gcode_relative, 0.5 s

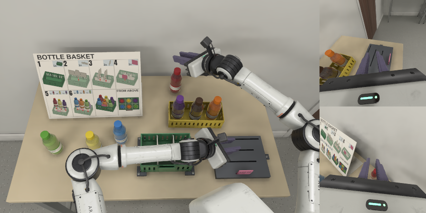R 755 -55 1087, 73 40 -55, 48 -88 0, 22. L 421 -205 960, 21 -77 -60, -96 -27 0, 26. Base. Camera 112 141 1812, 51 -10 -85, -15 -99 3

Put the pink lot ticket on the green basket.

T2 G91 G1 X-63.5 Y-33.9 Z-56.0 A-0.6 B0.2 C-18.4 S26.2
